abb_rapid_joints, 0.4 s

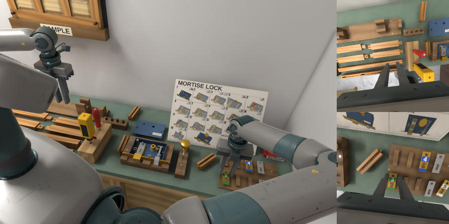R joints 100 49 -120 104 92 -67 37, 588 -316 31, -1 0 -100, 28 -96 0, 35. L joints 130 72 -117 129 -74 92 70, 426 385 232, -1 0 -100, 28 -96 0, 24. Torso joints 689. Base. Camera -41 -332 805, 69 34 -64, 47 -88 5
T_ROB_R: MoveAbsJ [100.2,48.7,-119.8,103.6,91.6,-67.2,36.7], vmax, fine, tool0;
T_ROB_R: g_MoveTo 34.7;
T_ROB_L: MoveAbsJ [129.8,72.4,-117.1,129.0,-73.9,91.6,70.3], vmax, fine, tool0;
T_ROB_L: g_MoveTo 24.5;
Set_torso [689.0];
Set_base [0.0,0.0,0.0];

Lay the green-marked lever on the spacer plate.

T_ROB_R: MoveAbsJ [99.7,48.6,-119.9,103.4,91.3,-66.9,36.7], vmax, fine, tool0;
T_ROB_R: g_MoveTo 22.7;
Set_base [0.2,0.0,0.0];
